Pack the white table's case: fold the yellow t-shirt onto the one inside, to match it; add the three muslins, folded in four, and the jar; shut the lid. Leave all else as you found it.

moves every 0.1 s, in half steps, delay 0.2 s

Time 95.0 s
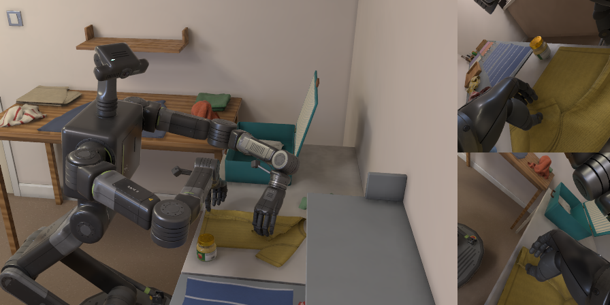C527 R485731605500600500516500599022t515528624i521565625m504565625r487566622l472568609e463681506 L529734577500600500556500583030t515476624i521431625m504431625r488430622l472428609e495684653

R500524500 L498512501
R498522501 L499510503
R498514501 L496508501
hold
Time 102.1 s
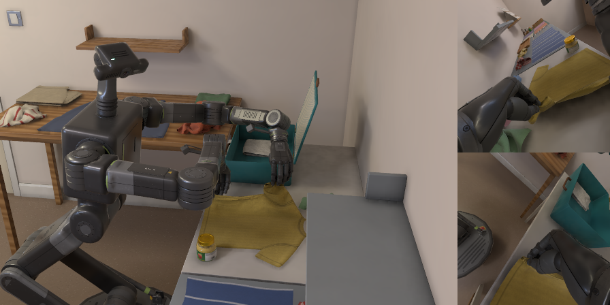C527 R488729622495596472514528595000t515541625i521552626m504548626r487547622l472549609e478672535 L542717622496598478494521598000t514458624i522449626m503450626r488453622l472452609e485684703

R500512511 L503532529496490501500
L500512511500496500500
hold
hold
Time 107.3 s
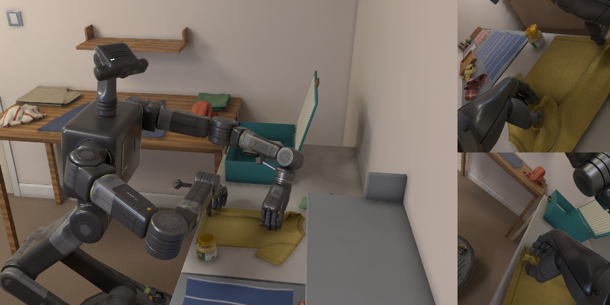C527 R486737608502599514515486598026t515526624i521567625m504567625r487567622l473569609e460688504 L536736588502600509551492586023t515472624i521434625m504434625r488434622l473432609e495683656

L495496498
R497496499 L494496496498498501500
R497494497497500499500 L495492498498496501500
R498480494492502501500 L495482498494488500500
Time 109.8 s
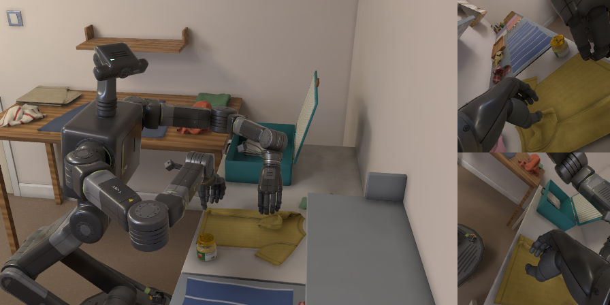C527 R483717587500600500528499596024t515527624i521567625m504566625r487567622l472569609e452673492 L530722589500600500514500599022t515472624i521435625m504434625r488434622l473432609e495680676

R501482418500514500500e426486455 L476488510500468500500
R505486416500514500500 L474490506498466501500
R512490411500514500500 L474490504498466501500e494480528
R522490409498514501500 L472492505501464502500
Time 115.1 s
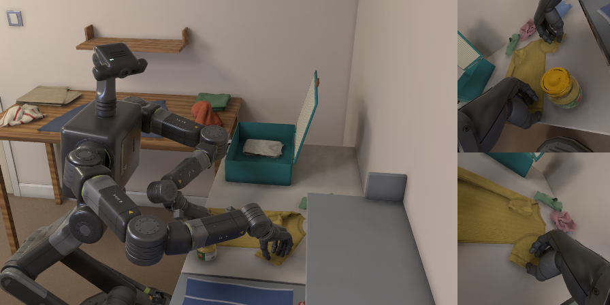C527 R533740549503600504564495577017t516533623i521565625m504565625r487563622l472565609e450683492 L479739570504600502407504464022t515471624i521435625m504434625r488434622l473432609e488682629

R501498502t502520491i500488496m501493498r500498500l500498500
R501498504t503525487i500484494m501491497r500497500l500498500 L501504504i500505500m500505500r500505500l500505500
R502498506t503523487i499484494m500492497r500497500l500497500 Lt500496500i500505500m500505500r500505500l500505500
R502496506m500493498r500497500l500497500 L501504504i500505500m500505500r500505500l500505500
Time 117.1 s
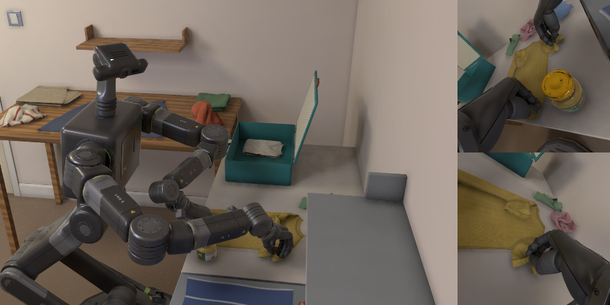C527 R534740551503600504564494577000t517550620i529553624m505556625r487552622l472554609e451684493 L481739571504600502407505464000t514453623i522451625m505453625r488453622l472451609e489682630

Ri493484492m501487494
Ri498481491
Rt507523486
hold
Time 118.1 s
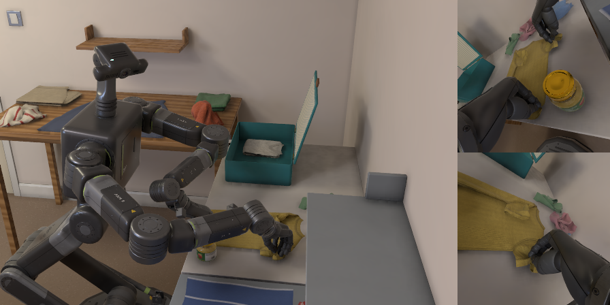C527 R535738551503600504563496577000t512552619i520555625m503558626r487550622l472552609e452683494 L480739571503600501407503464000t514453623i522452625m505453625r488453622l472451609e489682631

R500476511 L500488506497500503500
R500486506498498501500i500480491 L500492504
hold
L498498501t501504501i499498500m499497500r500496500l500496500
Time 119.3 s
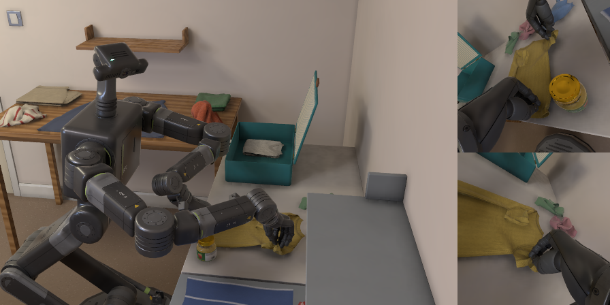C527 R535732554500600501560500580000t511552619i519556625m503559627r487550622l472552609e455680496 L481736572499600499407499464000t514454623i522447626m503451625r488449622l472447609e490681633

Lt500500499i500502499
hold
L499496503
L498494501500502500500t500506501i501496501m499494501r500495500l500495500
L495492498t500516502i500487502m498485502r500489500l499489501
L493494494500502500500t500522501i501479502m500483501r500485500l500484500
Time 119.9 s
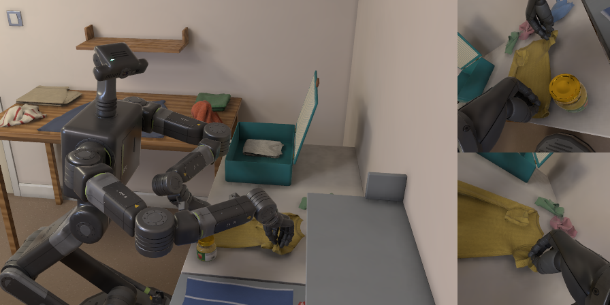C527 R535732554500600500560500580000t512552619i520556625m504559627r487550622l472552609e455680496 L481736572499600499407499464000t514455622i522448626m503450625r488449622l472447609e490681633

L493494494500502500500i500482500m501487499r500490499l500489500
L494494496t501509500i499493499m502492499r500491500l501492499
L494494496500502500500t501503500i499500498l501495499
L495496498
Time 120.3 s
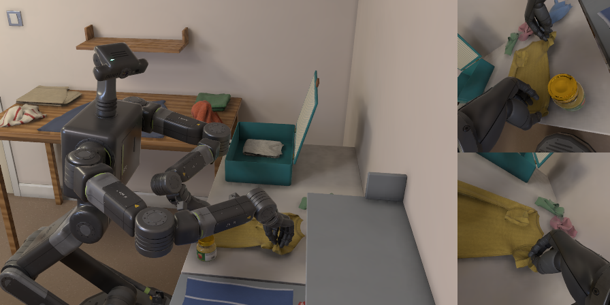C527 R535732554500600500560500580000t512552619i520556625m504559627r487550622l472552609e455680496 L480735571499600500406499465029t513475624i523429627m502433626r487435621l472432610e490681632

L495498498500504500500t500499500
L496498500i499500500
Lt501499501i499501500
L498500501
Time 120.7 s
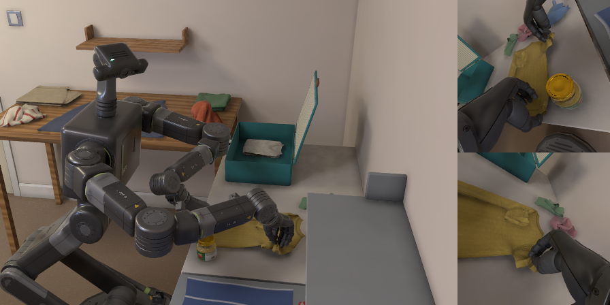C527 R535732554500600500560500580000t512552619i520556625m504559627r487550622l472552609e455680496 L479735570499600500406499466034t514478624i522429626m504429626r487430622l473427609e490680631

L498502501501502497500
L499508503
L499514503500500500500
L497522503
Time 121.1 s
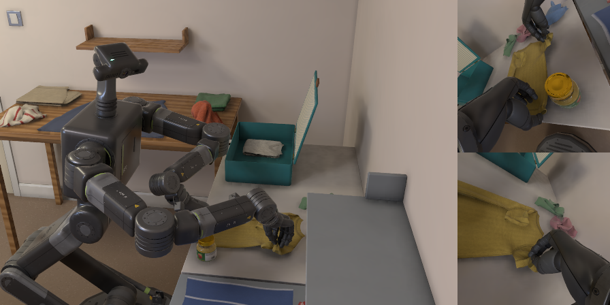C527 R535732554500600500560500580000t512552619i520556625m504559627r487550622l472552609e455680496 L479735569500600500405500468032t515477625i521430626m504429626r487430622l473427609e489681631

L499522503
L499514503
hold
Li500499500
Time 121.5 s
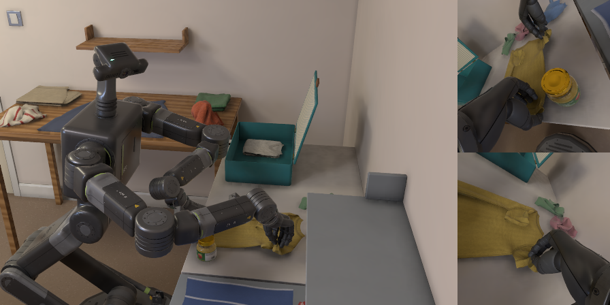C527 R535732554500600500560500580000t512552619i520556625m504559627r487550622l472552609e455680496 L479739570499600500405500468032t515477625i521430626m504429626r487430622l473427609e489683631

R500498500
Lm501500500
hold
hold
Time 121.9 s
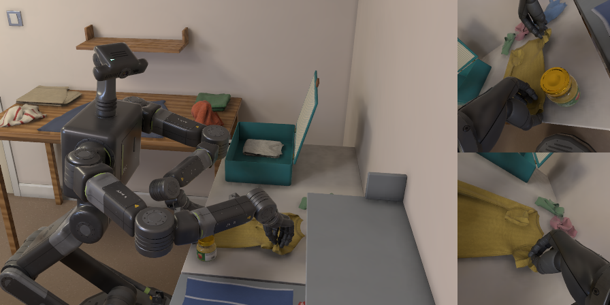C527 R535732554500600500560500580000t512552619i520556625m504559627r487550622l472552609e455680496 L479739570500600500405500468032t515477625i521430625m504430625r487430622l473427609e489683631

Li500498500
hold
Lt500496500i500502500m500502500r500503500l500503500
Lt500494500i500503500m499505500r500505500l500505500
Lt500494500i500504500r500505500l500505500
Lt500495500i500504500m500505500r500506500l500505500
Lt500495500i500504500m500505500r500506500l500505500
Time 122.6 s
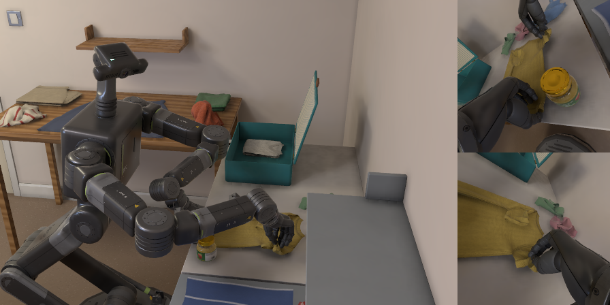C527 R535732554500600500560500580000t512552619i520556625m504559627r487550622l472552609e455680496 L479739570500600500405500468025t515473625i521432625m504433625r487433622l473431609e489683631

Lt500495500i500504500m500505500r500506500l500504500
Lt500495500i500504500m500505500r500506500l500504500
Lt500495500i500504500m500505500r500506500l500504500
Lt500495500i500504500m500505500r500506500l500504500
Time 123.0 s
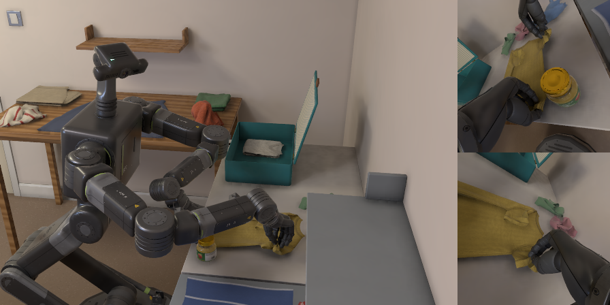C527 R535732554500600500560500580000t512552619i520556625m504559627r487550622l472552609e455680496 L479739570500600500405500468014t515467625i521437625m504438625r487441622l472436609e489683631

Lt500495500i500504500m500505500r500506500l500504500
Lt500494500i500504500m500505500r500506500l500504500
Lt500494500i500504500m500505500r500506499l500504500
Lt500494499i500505500m500505500l500504500
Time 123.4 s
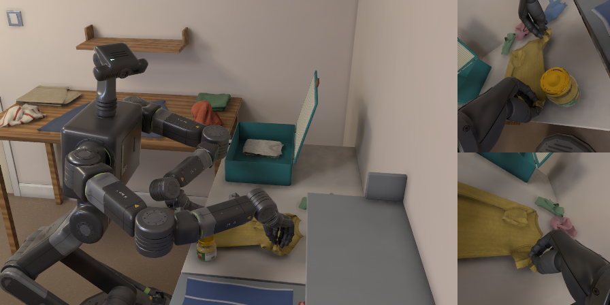C527 R535732554500600500560500580000t512552619i520556625m504559627r487550622l472552609e455680496 L479739570500600500405500468003t515461625i521441625m504444625r487448622l472442609e489683631

Lt500494499i500505500m500506500l500504500
Lt500496499i500506499m500507499l500504500
Lt500498499i500508499m500501499l500505500
Li500507499
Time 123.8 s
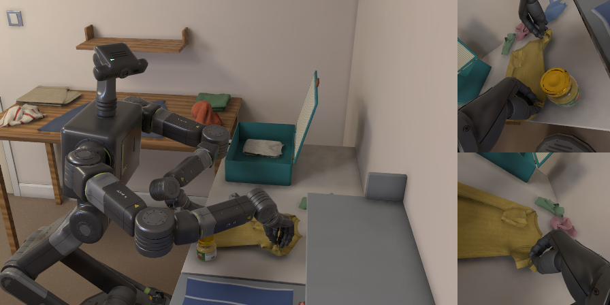C527 R535732554500600500560500580000t512552619i520556625m504559627r487550622l472552609e455680496 L479739570500600500405500467000t515460626i521444626m503448626r487453621l472447609e489683631

Lt501481493i499510496m501506497
Lt504466485i498516492m501511496
Lt506456475i498522488m501514493
Lt506458476
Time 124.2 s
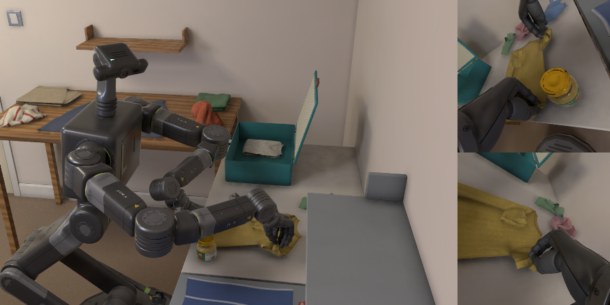C527 R535732554500600500560500580000t512552619i520556625m504559627r487550622l472552609e455680496 L479739570500600500405500467000t515460625i521446626m504449626r487453621l472451609e489683631

hold
hold
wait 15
L500492504
L501482508
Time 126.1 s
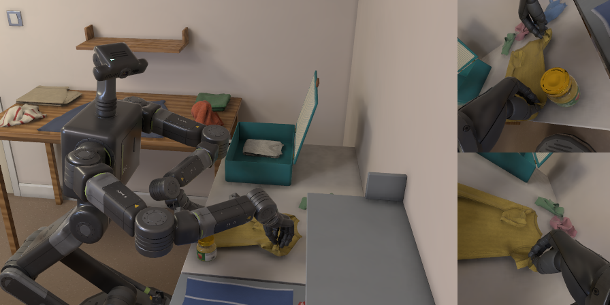C527 R535732554500600500560500580000t512552619i520556625m504559627r487550622l472552609e455680496 L479739570500600500405500468000t516458625i521444626m508449626r487453621l472451609e489683631

L502474510i498525488
L502474510
L501482508
hold
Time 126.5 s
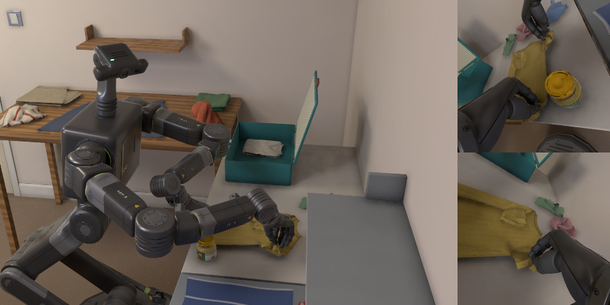C527 R535732554500600501560500580000t512552619i520556625m504559627r487550622l472552609e455680496 L479736571500600500405500468000t516458625i522444626m508449626r487453621l472451609e490682632

hold
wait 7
R498480512500494500500 L499490507496498500500
R500464522500488500500e513482510 L500484511492498501500e509490516
R503454529499484498500 L502480516489496500500
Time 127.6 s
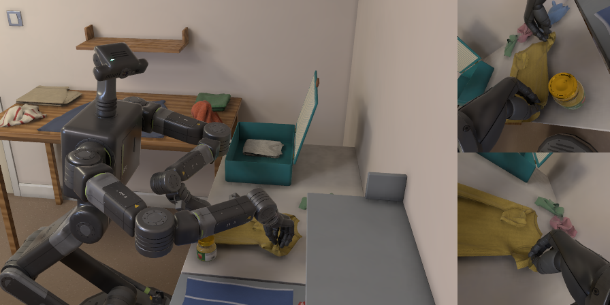C527 R535732554500600500560500580000t512552619i520556625m504559627r487550622l472552609e455680496 L480735571500600500405500468000t517458625i522444626m508449626r487453621l472451609e490681633

R503460529498484501500 L503484518489496500500
R502466532498482501500 L501486519490494502500
R503470535496482501500 L501490519490496502500
R502476538492480501500 L502492521490494502500
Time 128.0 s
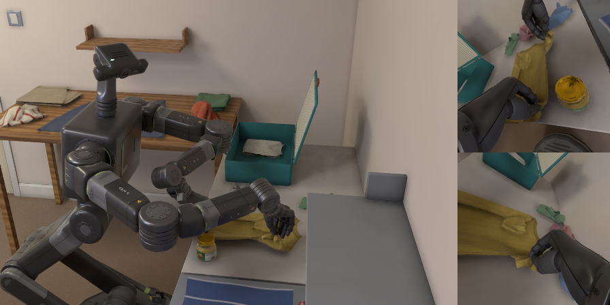C527 R535726558500600500553500585000t512552619i520555625m504559627r487550622l472552609e458677498 L480732573499600494406497466000t517458625i522444626m508449626r487453621l472451609e492680637

R504476542488480503500 L503492523490494502500
R505480545488480503500 L502492527491494504500e509496533
R504482548488480503500 L502494527490496502500e510488535
R505488550488480503500 L503496529490494502500e511484537
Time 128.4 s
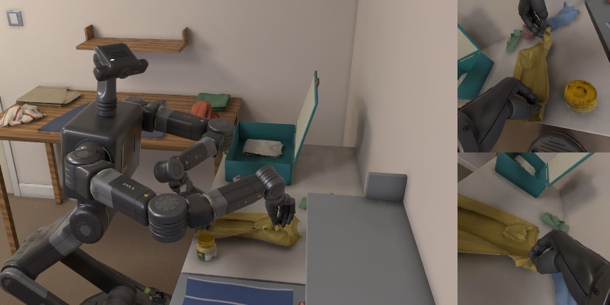C527 R536721565499600496541504591000t512552619i520555625m504559627r487550622l472552609e464674504 L481730577498599487408494462000t517457625i522444627m508449626r487453621l472451609e493681643

R505490550488480503500 L502496527490494502500e508488536
R503494533 L499496520e505490524
R500494515
R498498501500500500500
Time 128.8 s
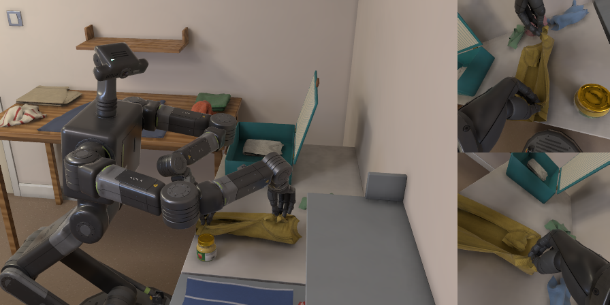C527 R538718574498599488528512595000t512552619i520555625m504559627r487550622l472552609e470671514 L481730582497598481409490459000t517457625i522444627m508449626r487453621l472451609e495678649

hold
hold
hold
L499498503
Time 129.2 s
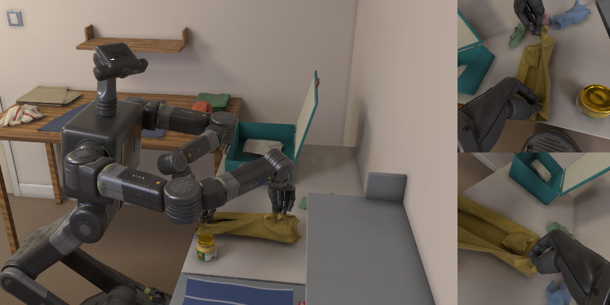C527 R538718575498599486526514596000t512552619i520555625m504559627r487550622l472552609e471671516 L481729582497598480409489459000t517457625i522444627m508449626r487453621l472451609e496677651

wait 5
R498498505498498501500 L499498503498500501500
R499502520494492502500 L499500509493498503500e506490519
R499506535489486504500 L499502518484494504500e507482534
R501512545485480506500 L499502524481492506500e506488547
R502514547483480507500 L499502524481492506500
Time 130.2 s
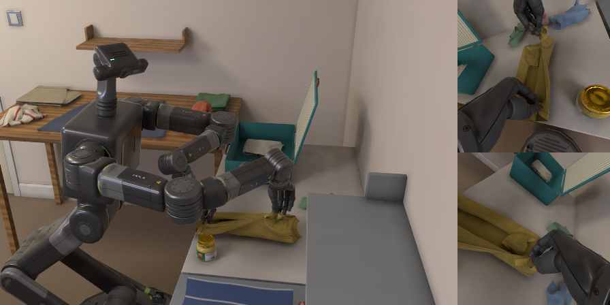C527 R538718576498599485524515596000t512552619i520555625m504559627r487550622l472552609e472671518 L481730583497598478410488459000t517457625i522444627m508449626r487453621l472451609e496677652

R498518544485482506500 L500504522481492506500
R498520542485484506500 L497506519483494505500
R500520537487484505500 L499504518484494504500
R500522537487486505500 L498506516485494506500
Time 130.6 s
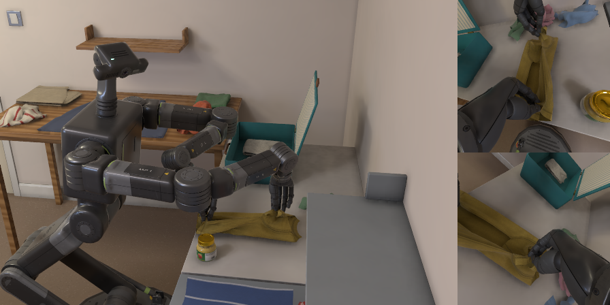C527 R538721585496597475511525596000t512552619i520555625m504559627r487550622l472552609e477670531 L482730587494594466413479456000t516457625i522444627m508449626r487453621l472451609e497677661

R499526535487488505500 L498508516485494506500
R499528535488488507500 L497510514485496506500e493530542
R498532533488486507500 L497510514486496503500e491532542
R499530529487488505500 L499510513486494503500
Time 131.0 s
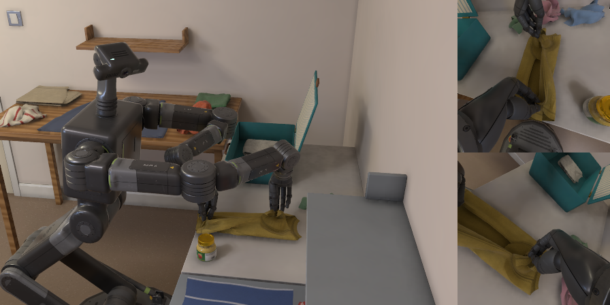C527 R538726591495594466501534594000t512552619i520555625m504559627r487550622l472552609e480671544 L482732589493589456415471455000t516457625i522444627m508449626r487453621l472451609e496681669

R499518518491492504500
L499502503496498501500
R497500499
hold
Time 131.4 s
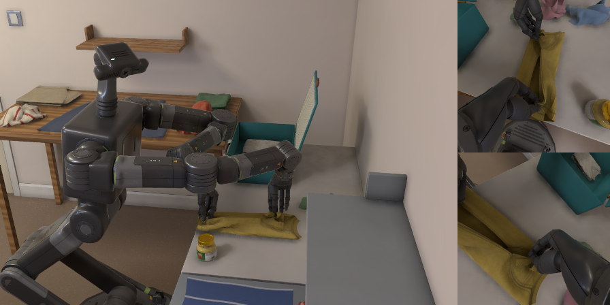C527 R539732597493591458492541591000t512552619i520555625m504559627r487550622l472552609e480673558 L481734592492585448418465455000t516457625i522444627m508449626r487453621l472451609e494686676

hold
hold
hold
R495496498 L499498496
R494496496
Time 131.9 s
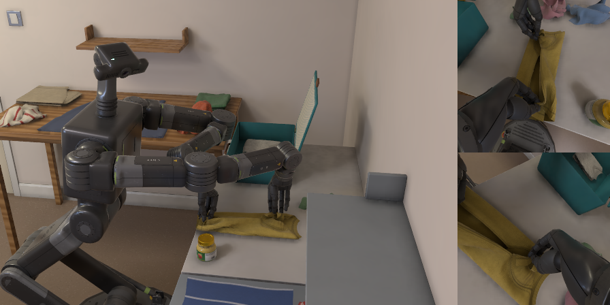C527 R539732597493591458492541591000t512552619i520555625m504559627r487550622l472552609e480673559 L482734592492585448418465456000t516457625i522444627m508449626r487453621l472451609e494686676

hold
hold
hold
hold
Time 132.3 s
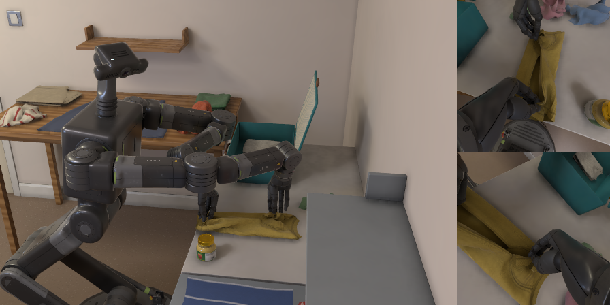C527 R538732597493591458492541591000t512552619i520555625m504559627r487550622l472552609e480673558 L482734591492585448418465455000t516457625i522444627m508449626r487453621l472451609e494686676

L498498501t504461477i497524489
Lt502473486i498514494m496507496r500494501l499495501
L499500503t500498496i499500497m497495498r500489501l499487501
L499500503t499517500i499485500m498486500r499480501l500481501
L498500505t499521500i499487499m499487499r501486500l501486500
L498498505t499519501i500489500m499486500r501491499
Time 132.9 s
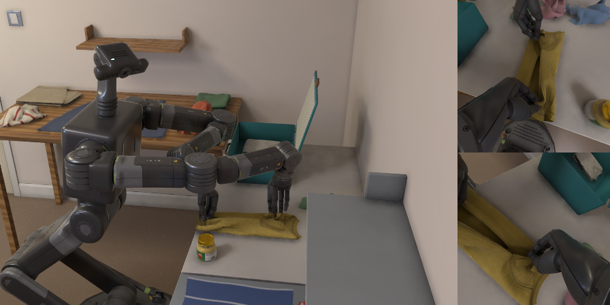C527 R538732597493591458492541591000t512552619i520555625m504559627r487550622l472552609e480673558 L482734592492585448418465456000t516456624i522443626m505447626r487448622l471445610e494686676

Lt500508501i500497500m499493500r500495499l501495499
L499498503t500501500
L499498503i500501500r500498500
L500498504500502500500t500499500
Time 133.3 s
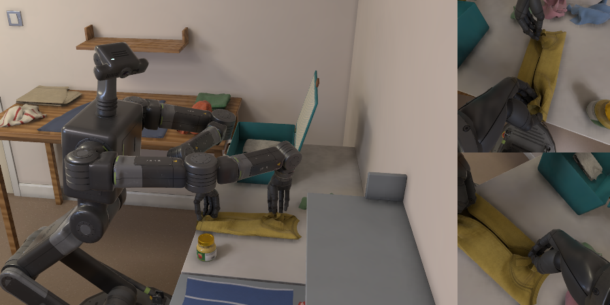C527 R538732597493591458492541591000t512552619i520555625m504559627r487550622l472552609e480673558 L482734593492585448418465455031t515477624i521430625m504431625r488432621l472431610e494686677

L498494505507510495500
L499490503515520490500
L498486501521524487500
L498482501521526487500
